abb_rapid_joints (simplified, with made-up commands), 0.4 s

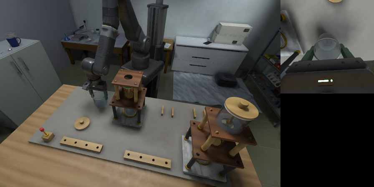R joints -6 45 101 0 33 -17, 492 -20 81, 0 0 -100, 39 -92 0, 83. Torso joints 473. Base. Camera 837 521 655, -62 -41 -67, -57 82 2
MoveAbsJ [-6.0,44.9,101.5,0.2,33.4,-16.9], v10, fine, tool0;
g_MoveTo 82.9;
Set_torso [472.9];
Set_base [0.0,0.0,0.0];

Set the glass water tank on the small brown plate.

MoveAbsJ [-6.2,40.3,101.1,0.2,38.4,-16.6], v100, fine, tool0;
g_MoveTo 75.9;
Set_base [-0.1,0.1,0.0];
